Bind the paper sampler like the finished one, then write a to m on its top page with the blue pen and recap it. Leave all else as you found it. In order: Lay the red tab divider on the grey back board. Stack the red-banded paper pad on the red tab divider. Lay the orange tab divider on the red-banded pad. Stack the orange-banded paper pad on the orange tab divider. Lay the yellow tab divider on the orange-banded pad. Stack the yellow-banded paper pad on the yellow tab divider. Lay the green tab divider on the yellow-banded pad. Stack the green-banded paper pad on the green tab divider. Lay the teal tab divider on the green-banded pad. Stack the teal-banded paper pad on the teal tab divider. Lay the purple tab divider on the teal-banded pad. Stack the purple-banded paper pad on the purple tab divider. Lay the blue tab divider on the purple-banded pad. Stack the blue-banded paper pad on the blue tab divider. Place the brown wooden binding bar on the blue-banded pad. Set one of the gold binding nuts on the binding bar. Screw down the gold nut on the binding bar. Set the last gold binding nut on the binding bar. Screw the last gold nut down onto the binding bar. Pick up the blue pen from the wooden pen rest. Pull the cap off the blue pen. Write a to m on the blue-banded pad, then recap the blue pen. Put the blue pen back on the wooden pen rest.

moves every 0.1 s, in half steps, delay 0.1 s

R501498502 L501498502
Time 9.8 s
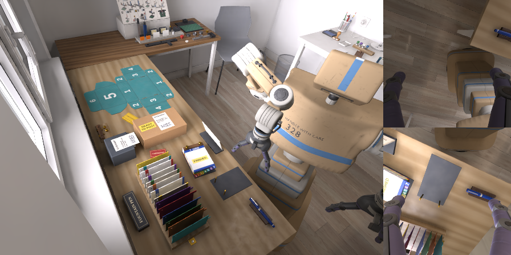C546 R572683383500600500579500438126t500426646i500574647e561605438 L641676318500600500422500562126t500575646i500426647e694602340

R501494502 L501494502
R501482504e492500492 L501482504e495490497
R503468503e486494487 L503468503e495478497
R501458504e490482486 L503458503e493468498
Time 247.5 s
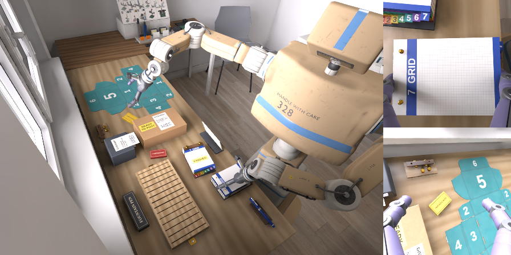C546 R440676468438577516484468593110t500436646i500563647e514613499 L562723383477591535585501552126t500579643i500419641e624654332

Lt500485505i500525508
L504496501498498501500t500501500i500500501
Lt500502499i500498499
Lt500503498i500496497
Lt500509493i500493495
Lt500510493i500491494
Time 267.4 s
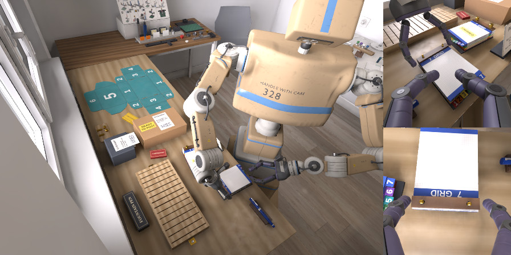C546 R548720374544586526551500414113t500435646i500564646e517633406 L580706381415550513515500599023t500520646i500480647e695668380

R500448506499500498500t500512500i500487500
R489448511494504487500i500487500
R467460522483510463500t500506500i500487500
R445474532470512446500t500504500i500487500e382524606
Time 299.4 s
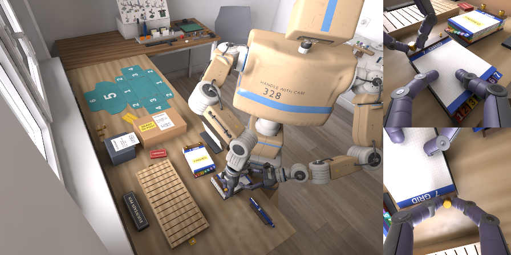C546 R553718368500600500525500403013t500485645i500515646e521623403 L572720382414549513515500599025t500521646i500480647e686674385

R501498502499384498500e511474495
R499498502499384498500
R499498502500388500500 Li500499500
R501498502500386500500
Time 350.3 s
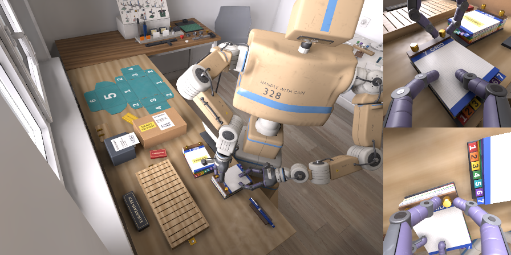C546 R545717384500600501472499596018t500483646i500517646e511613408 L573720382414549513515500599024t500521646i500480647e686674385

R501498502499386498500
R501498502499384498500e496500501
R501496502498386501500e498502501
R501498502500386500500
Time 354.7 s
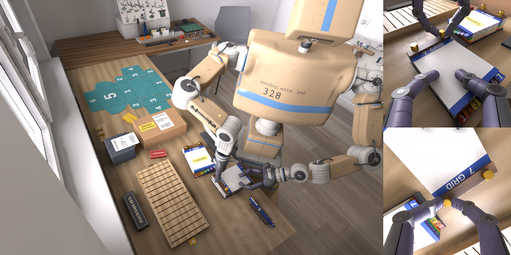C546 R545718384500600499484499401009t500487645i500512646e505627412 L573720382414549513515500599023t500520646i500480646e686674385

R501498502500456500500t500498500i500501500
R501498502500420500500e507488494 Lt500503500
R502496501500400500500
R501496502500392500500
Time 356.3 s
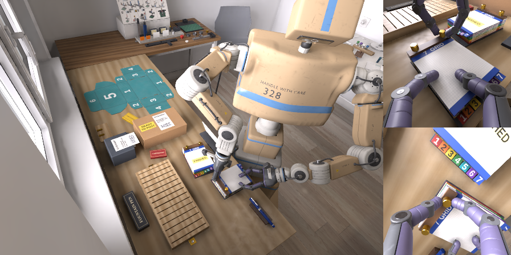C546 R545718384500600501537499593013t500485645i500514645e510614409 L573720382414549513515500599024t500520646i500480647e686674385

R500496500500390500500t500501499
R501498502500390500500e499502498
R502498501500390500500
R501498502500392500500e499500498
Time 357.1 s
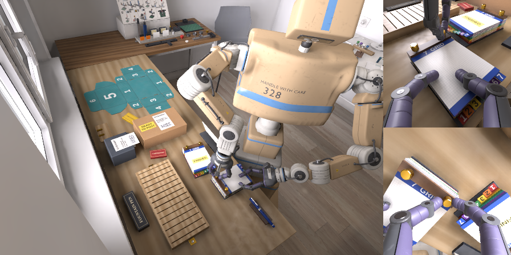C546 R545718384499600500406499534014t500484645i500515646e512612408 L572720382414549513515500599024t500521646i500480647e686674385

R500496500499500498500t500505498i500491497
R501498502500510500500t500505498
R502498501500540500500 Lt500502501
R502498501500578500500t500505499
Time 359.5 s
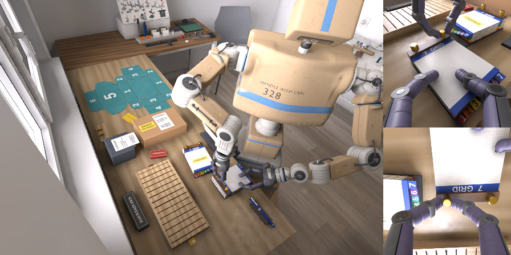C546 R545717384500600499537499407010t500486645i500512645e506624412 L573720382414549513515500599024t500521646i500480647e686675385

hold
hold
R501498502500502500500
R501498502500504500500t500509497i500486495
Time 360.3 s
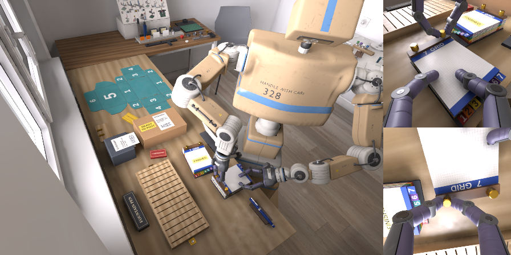C546 R545717384500600499526499403008t500487645i500512645e506624412 L572720382414549513515500599024t500521646i500480647e686675385

R501496502500554500500 Lt500501501
R501496502500554500500
R501498502500534500500
R502498501t500511496i500483493
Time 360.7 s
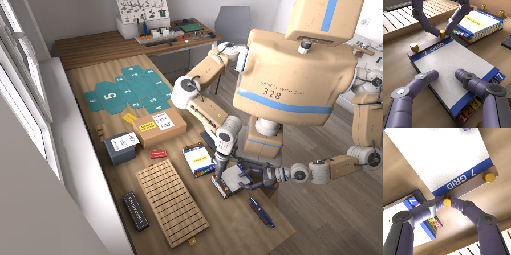C546 R544717384500600499489499401008t500487645i500512645e505626412 L572720382414549513515500599024t500520646i500480647e686674385

Li500499500
Rt500513494i500480491 Lt500502500
Rt500510496i500485494 L502508501
Rt500503499i500495498 L502498501
R501496502t500499500i500501500 L504482501
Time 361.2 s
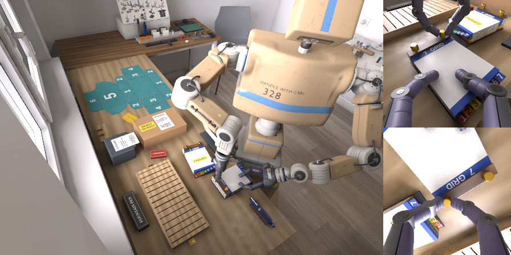C546 R545717384500600499487499401009t500487645i500512646e505627412 L573720382414550513515499599025t500521646i500480647e686674385

R501484502t500497500i500503500e501478498 L506458500
R502468501t500500499i500500499e505462495 L511440495t500502500i500497500
R503452503498500499500t500499500i500502500e495460504 L530430481499504504500i500498500
R504450505491500496500t500494500i500507500e483466513 L553426467500508508500
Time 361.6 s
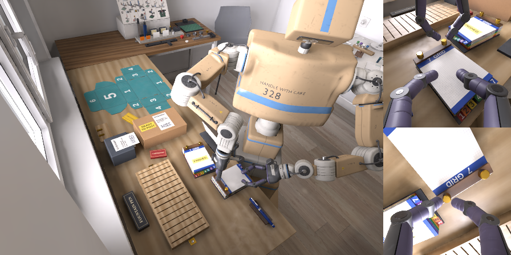C546 R545712384501600499487499401012t500485645i500514645e505620412 L576709380414549513515500599029t500523646i500477647e690670381

R513480509469498486500t500493501i500507501 L565416459501510512500
R524514512448498477500i500506501 L562410460500510515500
R532522510439514474500 L541398468497512518500
R532514503444532470500t500499500 L514396482493516521500
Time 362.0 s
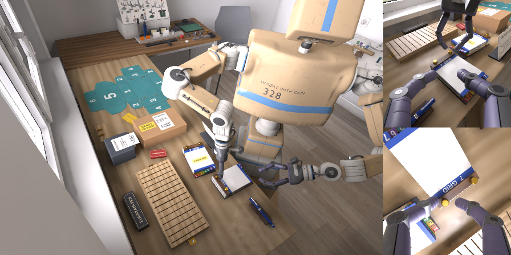C546 R550711384514593467482469407026t500479646i500521646e492626424 L588690372411541519522503597030t500524646i500477647e703661377

R524504495464548460500t500499500i500501500 L472414504494516522500
R518496489485554452500 L437442526495514520500e448496483
R524496481501550444500 L431474536497510513500
R537500475509546442500 L443498535500506506500
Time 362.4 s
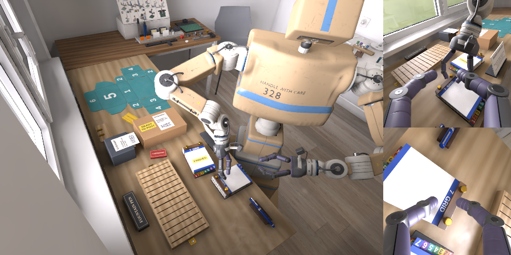C546 R554712382524581447445466424027t500478646i500521646e486636435 L579677374408530526531510595030t500524646i500477647e698659374

R555510468509536452500 L469504521
R571520464509526466500e539574483 L491500507501500502500
R575522463510520476500e557612495
R569522464508518485500e570616499
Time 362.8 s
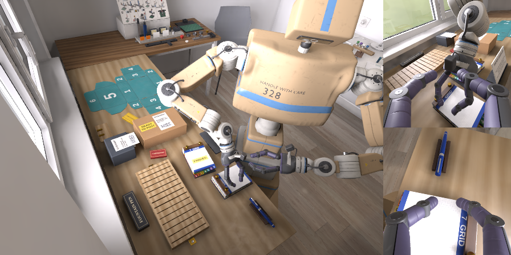C546 R567714374535576446421494439027t500478646i500522646e490646436 L573677378408528528532510594030t500524646i500477647e691661374

R562518468505514495500e574592490 L503498503
R539508483502508499500e549548488
R513502496
R502498501
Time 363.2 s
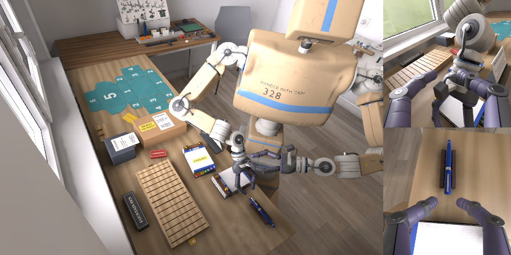C546 R577718369534577446416500446027t500478646i500522646e503665434 L573678378408528528532510594030t500524646i500477647e691661374

hold
R502498501t500505500i500496500 L502496501
R505506495t500507498i500490497e511514503 L510490499
R508518485498502501500t500504500i500496500e521526509 L517482495
R513528478t500508497i500489496e531534508 L529472492
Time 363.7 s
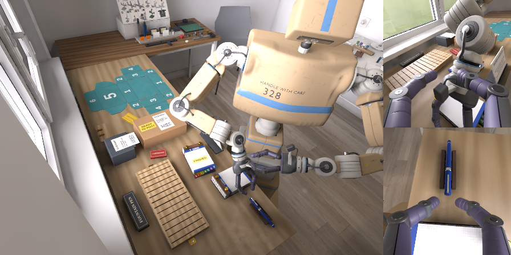C546 R578719368534577446416500446020t500481646i500518646e504667435 L574677377408528528532510594030t500524646i500477647e692661374

R514532477500502500500t500498501i500502501e535532507 L540464489
R512526482500502500500t500498501e528522503 L545462490
R509516489 L543462490
L533470493
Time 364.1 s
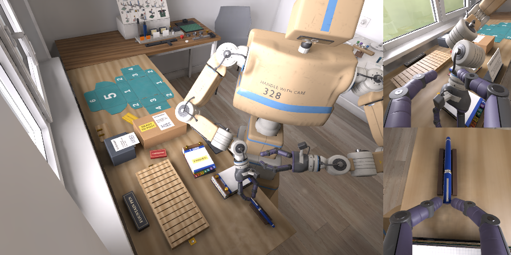C546 R580725363533577445415500447015t500483645i500515645e510673436 L582670375408528528532511594030t500524646i500477647e699657373

Ri500501501 L522478496
L510488499
hold
hold
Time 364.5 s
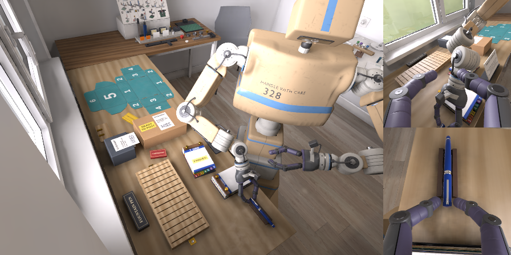C546 R581726363533577445415499448019t500482646i500517647e511673436 L587666373408528528532510594030t500524646i500477647e703654373

R500498500t500505500i500495500
hold
Rt500505500i500495500
Ri500495500
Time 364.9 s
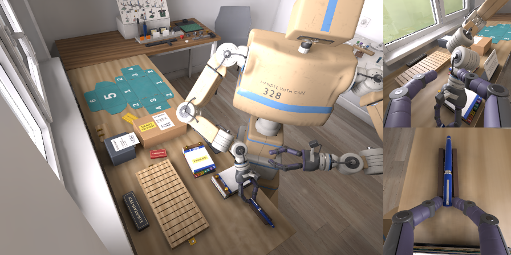C546 R581727363533577445415499448012t500486646i500514647e511673436 L587666373408528528532510594030t500524646i500477647e703654373

Rt500506497i500491496
Rt500517492i500475487
Rt500527485i500463476
Rt500528484i500462474
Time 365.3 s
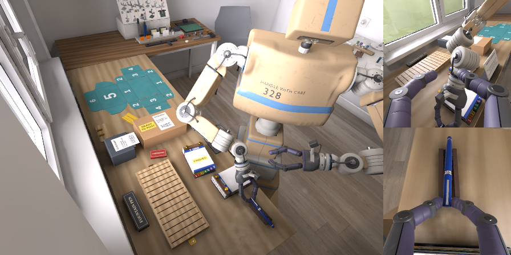C546 R581727363533577445415499448008t500487646i500512646e511673436 L587666373408528528532510594030t500524646i500477647e703654373

Rt500528483i500462474
hold
R501496502
R501486502
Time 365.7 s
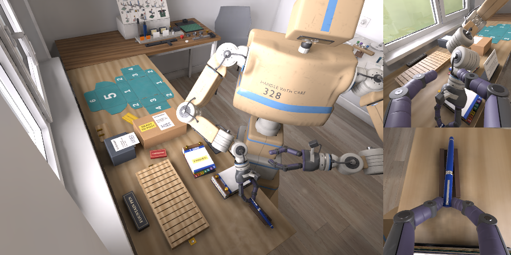C546 R581726363533577445415499448007t500488645i500511646e511673436 L587666373408528528532510594030t500524646i500477647e703654373

R501474502e503502497
R501460502e510504497
R501452502e512504492
R501456502e512502490
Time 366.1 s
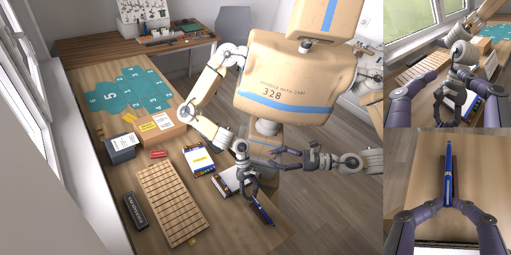C546 R581720363533577445415499448006t500489645i500512646e512674436 L587666373408528528532510594030t500524646i500477647e703654373

R501470502e512500490
R500482500e507500494
hold
hold
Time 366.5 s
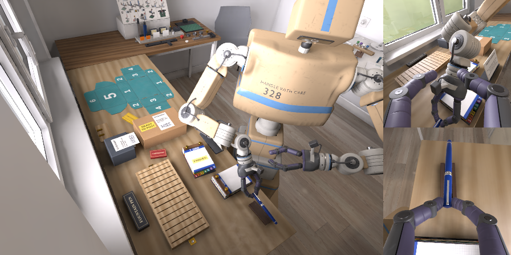C546 R581715363533577445415499448006t500489645i500512646e514674435 L587666373408528528532510594030t500524646i500477647e703654373

hold
R497496503500496500500
R480486510495480495500
R460472520489462491500
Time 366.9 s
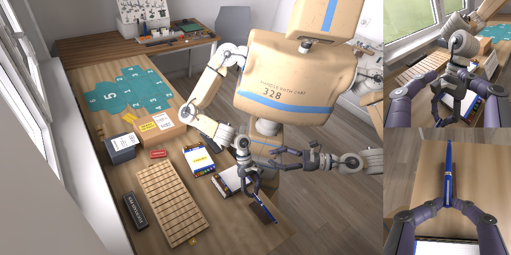C546 R581715363535576446417500445006t500489645i500511646e514674434 L587666373408528528532510594030t500524646i500477647e703654373

R441458533484448486500
R429446545479442483500
R424438554476444480500
R427434560476448480500 L501498502
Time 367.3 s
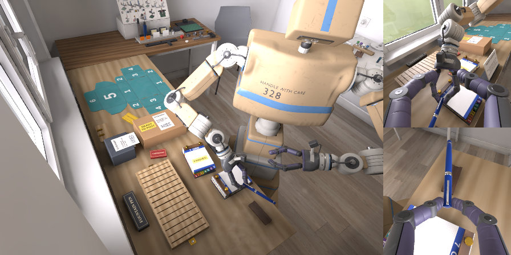C546 R568705371562565455443497418006t500489645i500512646e497667445 L587666373408528528532510594030t500524646i500477647e703654373

R439440556476458482500 L495506504
R451450547479468485500 L489516505
R472472526489482491500 L479526506
L473536508
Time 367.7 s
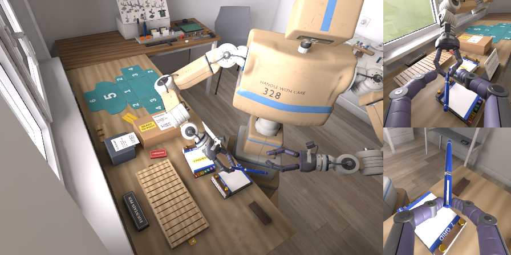C546 R556694381579550465466488407006t500489645i500512646e486657458 L585669374408528528532510594030t500524646i500477647e702655373

L471540508
L471540508
R503496503 L470540511498500501500
L470540511
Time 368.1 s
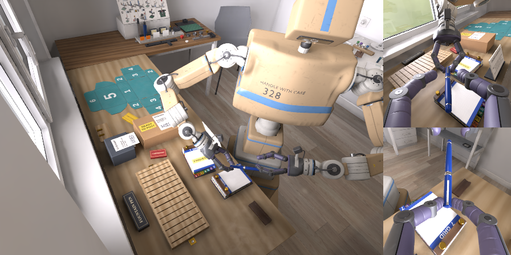C546 R555694382580549466468489406006t500489645i500512646e485656459 L578678375408528529533510594030t500524646i500477647e696660374

L477540506
L486536502
L496528501
L502518501
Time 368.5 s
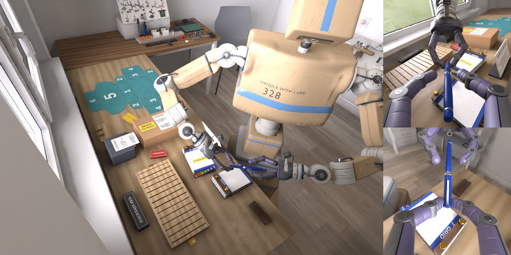C546 R555693382580549466467489406006t500489645i500512646e485656459 L573687376408528529533511594030t500524646i500477647e690664376

L502506501
hold
hold
L500500500503500510500
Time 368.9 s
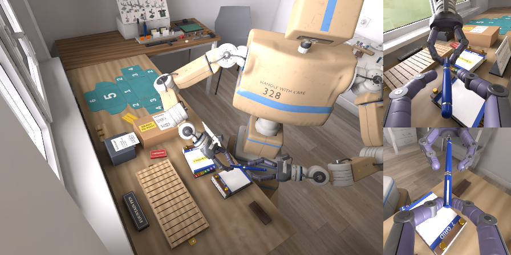C546 R555693382580549466468489406006t500489645i500512646e485656459 L573689376408528528532511594030t500524646i500477647e690665377

L500504500505502517500
hold
L502498499501500504500
hold
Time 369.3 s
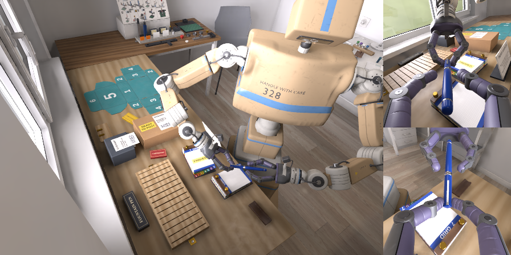C546 R555693382580549466467489406006t500489645i500512646e485656459 L573689376407520530533511594030t500524646i500477647e689667379

L502498501t500494500i500506500
hold
Lt500494500
Lt500494500i500506500
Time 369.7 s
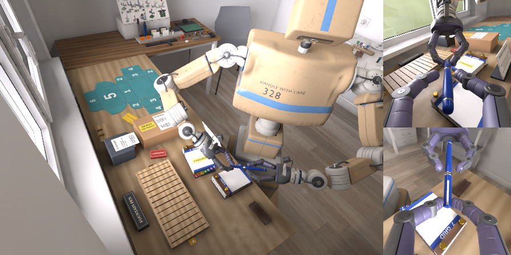C546 R555693382580549466468489406006t500489645i500512646e485656459 L573689376407520530532511594020t500519646i500481647e689667379

Lt500494500i500506500
Lt500494500i500506500
Lt500494500i500506500
Lt500498499i500502499
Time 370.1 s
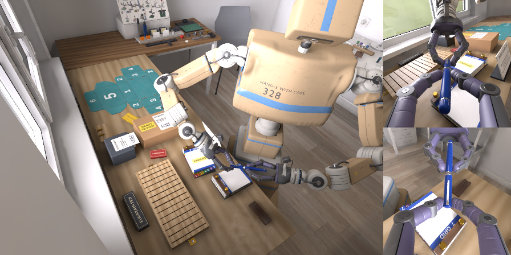C546 R555693382580549466467489406006t500489645i500512646e485656459 L573689376407520530532511594009t500512647i500487648e689667379

Lt500488494i500518492
Lt500478488i500532481
Lt500471482i500541472
hold
Lt500472483
hold
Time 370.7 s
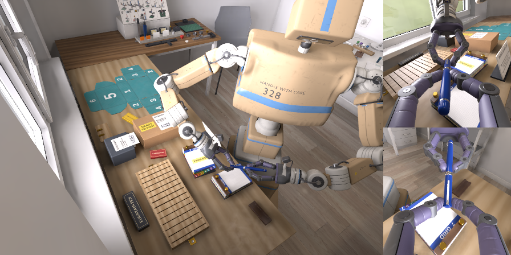C546 R555693382580549466467489406006t500489645i500512646e485656459 L572689376407520530532511594005t500511645i500489646e689667379

hold
L508496500
L512494499
L516494498
L515494496e513490494
